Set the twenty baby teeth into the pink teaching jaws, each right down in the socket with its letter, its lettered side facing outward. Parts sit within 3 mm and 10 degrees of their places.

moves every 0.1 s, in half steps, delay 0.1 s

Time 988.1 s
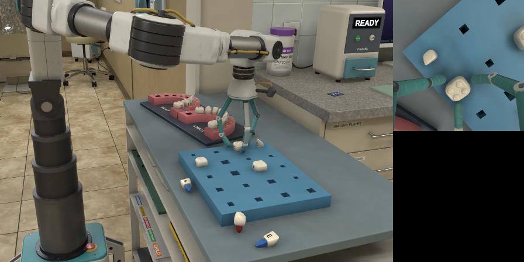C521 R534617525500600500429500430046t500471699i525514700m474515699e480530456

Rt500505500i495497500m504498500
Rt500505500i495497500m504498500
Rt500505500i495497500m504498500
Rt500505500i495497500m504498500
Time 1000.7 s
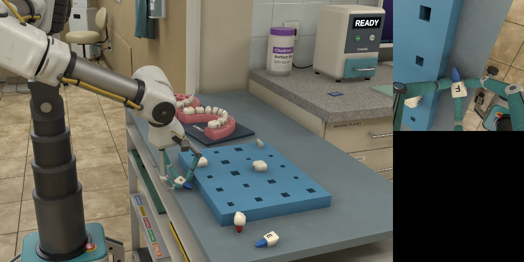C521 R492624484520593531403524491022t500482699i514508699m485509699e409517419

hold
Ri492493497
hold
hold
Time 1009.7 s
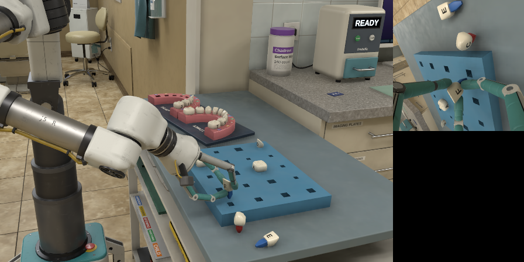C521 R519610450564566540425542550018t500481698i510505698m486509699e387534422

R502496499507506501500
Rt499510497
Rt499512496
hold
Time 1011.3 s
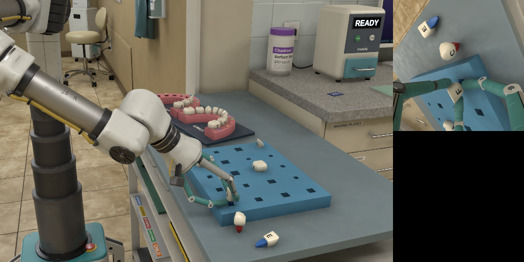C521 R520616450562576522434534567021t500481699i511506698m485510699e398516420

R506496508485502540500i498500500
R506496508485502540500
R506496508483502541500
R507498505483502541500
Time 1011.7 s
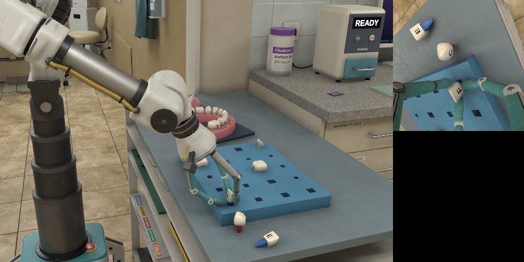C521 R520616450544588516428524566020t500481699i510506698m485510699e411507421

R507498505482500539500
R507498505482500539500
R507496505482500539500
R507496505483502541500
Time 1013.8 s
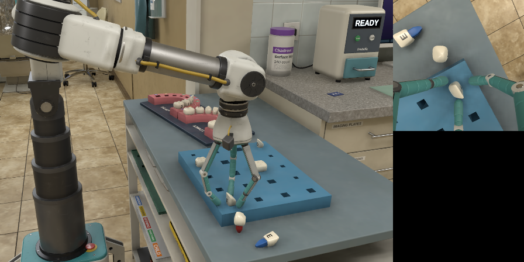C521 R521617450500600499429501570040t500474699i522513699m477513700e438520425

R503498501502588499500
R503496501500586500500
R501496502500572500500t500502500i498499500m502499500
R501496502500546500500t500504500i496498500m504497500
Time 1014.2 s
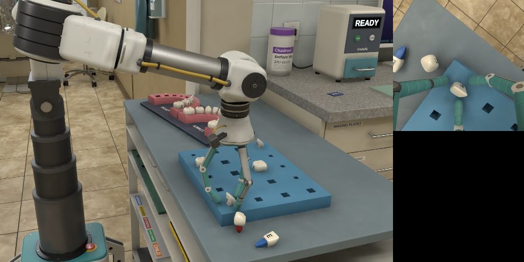C521 R521617450500600500466501594039t500474699i522513699m477513700e439520425

hold
Rt500504500i496498500m504498500
Rt500504500i496498500m504498500
Ri497498500m504498500
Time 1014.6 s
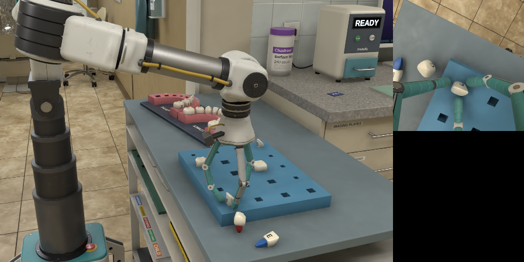C521 R522617450500600500476500597029t500479699i518511699m482510699e439521425

Rt500504500i497498500m504498500
Rt500504500i497498500m504498500
Ri497498500m504498500
Rt500504500i496498500m504497500
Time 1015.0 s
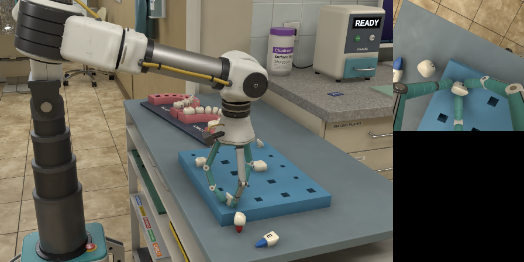C521 R522617450500600500476500597019t500484699i514508699m486508700e439521425

Rt500502500i497498499m504498499
Rt500506498i491495497m509495496
Rt500511496i486492494m515492493
Rt500512496i485492494m516491494
Rt500510496i485492494m515491494
hold
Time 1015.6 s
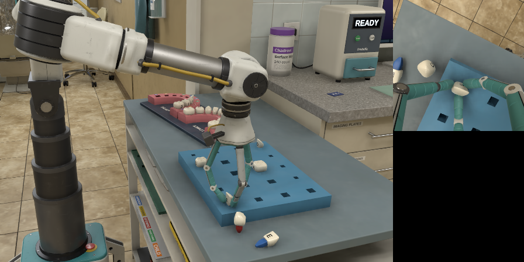C521 R522617450500600500476500597016t500486699i513507699m488507699e439521425

hold
R496472502
R497444504
R496412514500496500500
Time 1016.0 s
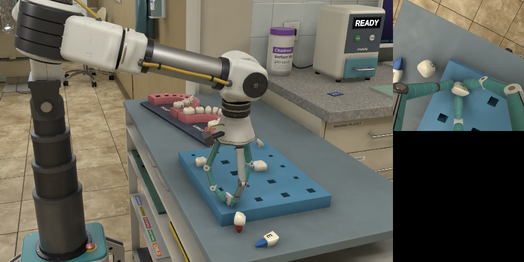C521 R522616450500600500476500597016t500486698i513507699m487507699e438520425

R494398531500488500500
R486412571500468500500
R481440612500448500500
R475468648500430500500
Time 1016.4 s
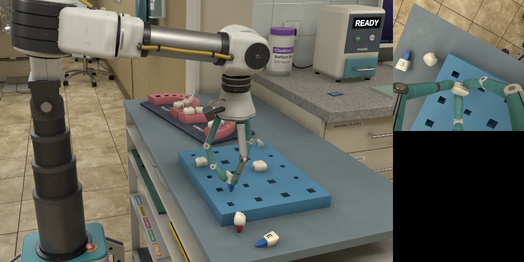C521 R521603454500600500470500596016t500486698i513507699m487507699e437518425

R473486665500422500500
R471494670501420502500
R469496671501420502500e575542539
R469496671501420502500
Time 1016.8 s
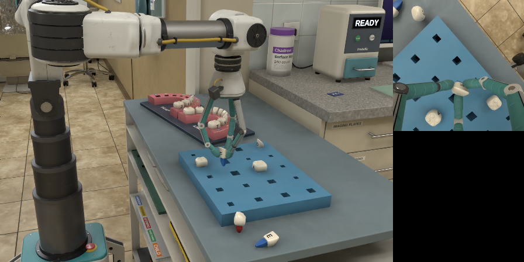C521 R518600478501600500436501577016t500486698i513507699m487507699e445523428

R469496671500420500500
R470496673500420500500
R469498671500420500500
R470498673500420500500
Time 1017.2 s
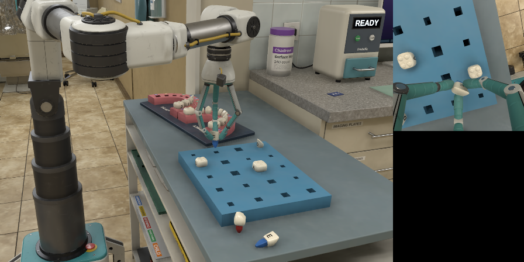C521 R514600505500600500409500542016t500486698i513507699m487507699e459531436

R469498671502420499500
R469496671502420499500e594534611
R469496671502420499500i485493494m516492494
R469496671500418500500
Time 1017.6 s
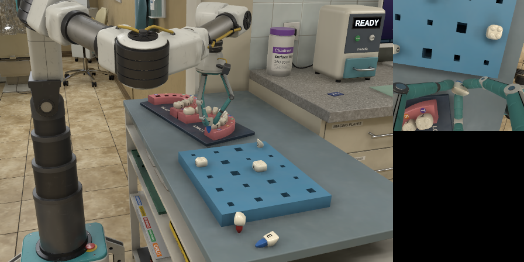C521 R510600535500600500400500494016t500486698i513507699m487507699e480539457

R469498671500418500500
R469498671500420500500
R469496671502420499500
R469498671502420499500
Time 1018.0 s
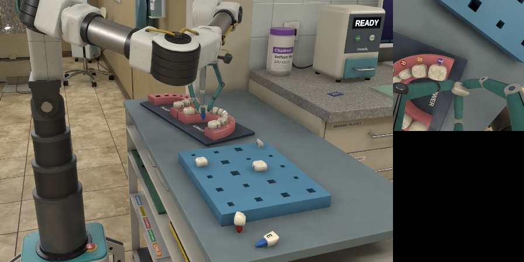C521 R507600559500600500410500456016t500486698i513507699m488507699e490542474

R469496671502420499500
R469498671500420500500
R469496671502420499500
R469498671502420499500
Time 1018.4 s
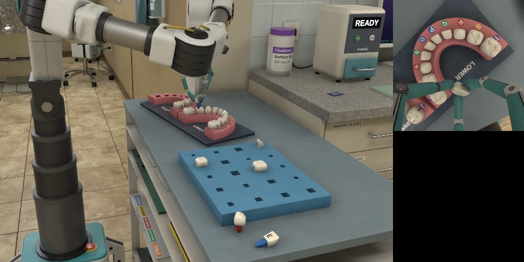C521 R504600586500600500438500422016t500486698i513507699m488507699e498543500

R469498671502420499500
R469498671501418497500
R470498668501420497500
R471504661501422497500
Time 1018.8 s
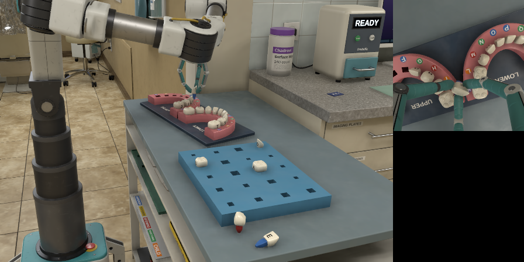C521 R500600613499600500477499403016t500486698i513507699m488507699e499541526

R474512646502430499500t500508498i484493494
R479530609502448499500
R486540567502468499500
R493536529
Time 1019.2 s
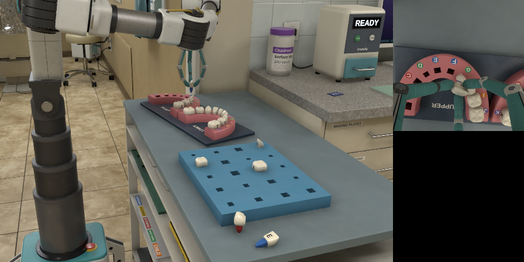C521 R497602639500600499519499402016t500485698i513507699m487507699e493538552

hold
hold
hold
hold
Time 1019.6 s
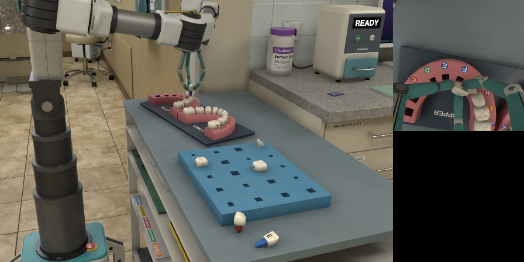C521 R496606641500600500523500403016t500485698i512507699m487507699e493539552

R499510503
R501522502
R501532502
R499534503
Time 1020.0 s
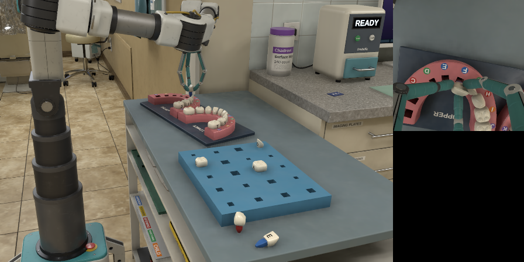C521 R497608641500600500523500403016t500485698i512507699m487507699e493541552

R498532501
R496530502t500507498i488495496m513494495
R498522501t500502500i496498499m504498499
R498514501t500499500i501500500m499500500
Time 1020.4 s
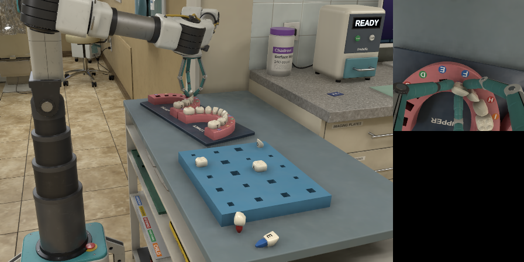C521 R497614641500600500523500403016t500486698i513508699m487507699e492543552

Rt500498500m499500500
R496502502t500498500i502501500m499501500
Rt500498500i502501500m499501500
Rt500495500i505503500m495503500
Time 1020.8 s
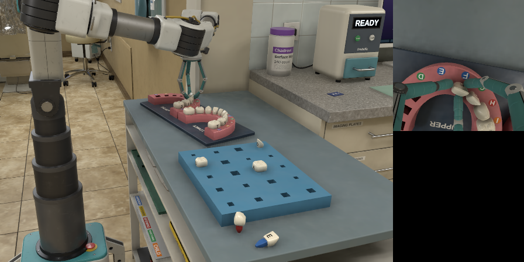C521 R497615641500600500523500403021t500483699i515509699m485508700e492543552

hold
R498498501t500496501
Ri502501500
R498484501
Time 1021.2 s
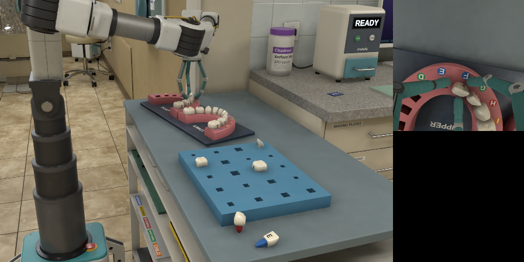C521 R497615641500600500523500403032t500478699i519511699m481511700e492544552

R498458501
R503444476501508502500
R513446432499522503500
R524464385497536506500t500495500i504502500m496503500
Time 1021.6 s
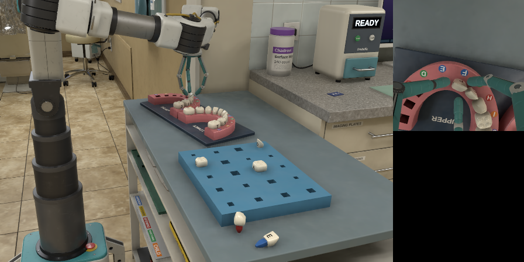C521 R497609638500600500519500402033t500477700i520512699m480511700e494541549

R533480350495548507500e536516365
R536492335495554507500
R536496331494556506500
R537498328492556506500
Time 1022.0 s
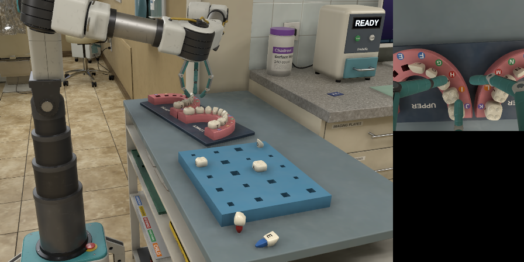C521 R502606617497600499496499400042t500472700i524514699m477514700e498542532

R535498329492556506500
R535498329490556507500
R536498331489556506500
R536498331489556506500
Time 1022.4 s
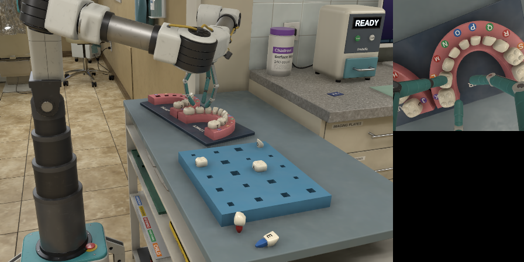C521 R508606586492600497462494408042t500472700i524514699m476514700e498544501

R536498331489556506500
R537496328489556506500
R537498328488556504500
R535498329488554504500
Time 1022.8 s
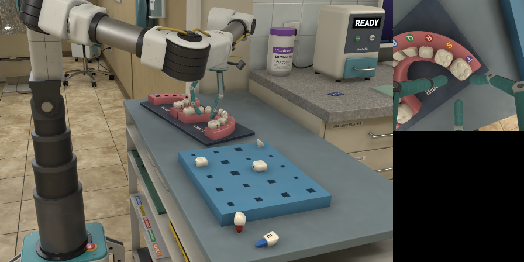C521 R512606562488599495439489421042t500472700i524514699m476514700e494543484

R536498331488554504500
R536498331488554504500
R536498331486556503500
R537498328486556503500
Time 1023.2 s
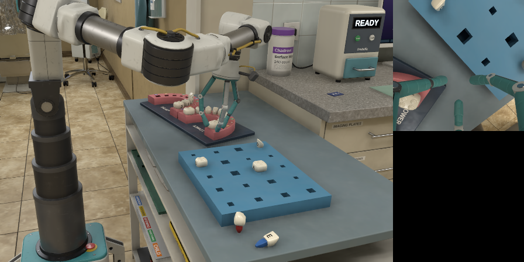C521 R517607534484599494419484444042t500472700i524514699m476514700e485541465

R538496330485556501500
R537496328485554501500
R535496329485554501500
R535498329483554502500
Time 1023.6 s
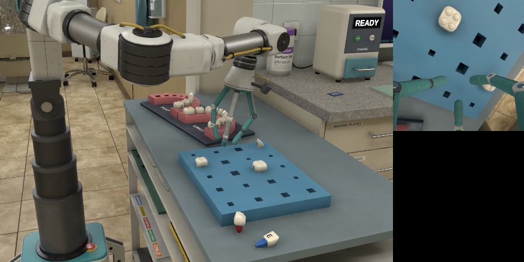C521 R523606507480598492406479472042t500472700i524514699m476514700e475537451

R536498331483554502500
R538498330482554501500
R538496330482554501500
R535496329481554499500
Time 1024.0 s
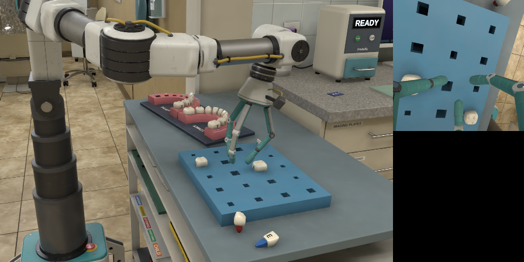C521 R528607479476597490403476503042t500472700i524514699m476514700e468534444

R535496329481554499500
R535496329479554500500
R535496329479554500500
R534504336479550500500
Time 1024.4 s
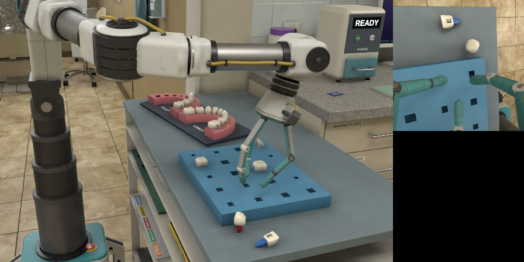C521 R534606451472595489409477534042t500472700i524514699m476514700e466532441

R531516347481546499500
R523532379483536498500
R513548423487524498500
R503546464
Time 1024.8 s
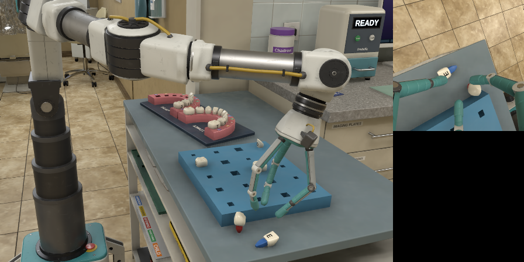C521 R538609428469594488420481558042t500472700i524514699m476514700e470532445

R499532489
hold
hold
hold
